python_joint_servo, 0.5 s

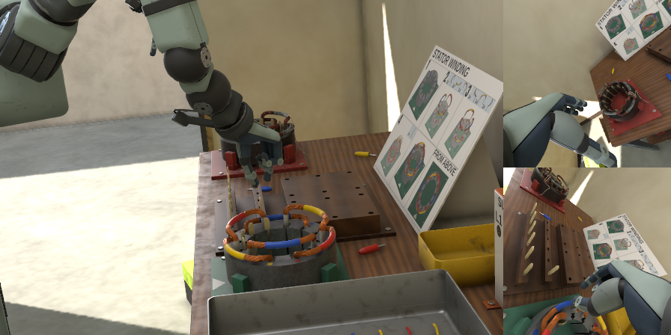R joints 145 31 -36 129 -36 9 -69, 389 -339 150, 2 1 -100, 93 38 3, 8, tips 12 25 104, 13 54 106, 6 37 62, -8 34 55. L joints 169 -12 -20 138 -23 4 -6, 424 234 298, 1 0 -100, -100 0 -1, 81, tips 13 10 103, 18 -89 104, 3 -89 105, -11 -90 102. Torso joints 782. Base. Camera -48 -1507 574, 32 89 -31, 92 -37 -10
right.servo_j([2.526, 0.536, -0.634, 2.255, -0.636, 0.155, -1.212])
right.gripper.move(0.008)
right.move_thumb(0.012, 0.025, 0.104)
right.move_index(0.013, 0.054, 0.106)
right.move_middle(0.006, 0.037, 0.062)
right.move_ring(-0.008, 0.034, 0.055)
left.servo_j([2.942, -0.218, -0.355, 2.416, -0.407, 0.068, -0.112])
left.gripper.move(0.081)
left.move_thumb(0.013, 0.010, 0.103)
left.move_index(0.018, -0.089, 0.104)
left.move_middle(0.003, -0.089, 0.105)
left.move_ring(-0.011, -0.090, 0.102)
torso.move(0.782)
base.move(0.000, 0.000, 0.000)

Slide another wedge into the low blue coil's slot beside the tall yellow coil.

right.servo_j([2.306, 0.436, -0.417, 1.973, -0.712, -0.323, -1.565])
right.move_index(0.012, 0.054, 0.106)
right.move_middle(0.006, 0.036, 0.062)
left.servo_j([2.943, -0.219, -0.355, 2.417, -0.408, 0.068, -0.112])
